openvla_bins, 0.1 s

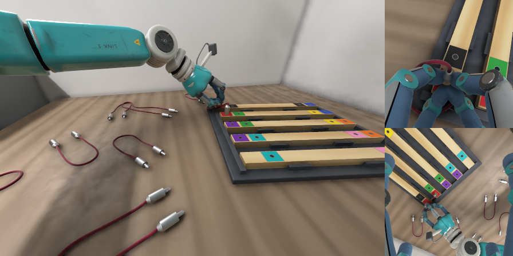R 177 -255 95, 0 85 52, -100 3 -5, 126, tips 0 -73 123, 72 0 123, 0 72 123, -72 0 123. L 80 -88 423, 73 43 53, 66 -27 -70, 4, tips 0 11 121, 15 0 122, 0 -6 118, -4 0 118. Base. Head -3 32. Camera 199, 0 -85 -52

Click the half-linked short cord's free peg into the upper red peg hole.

128 128 128 128 128 128 255 128 128 128 128 128 128 128 128 128 128 128 128 128 130 129 128 128 128 0 128 128 128 128 128 128 128 128 128 128 128 128 128 128 128 128 128
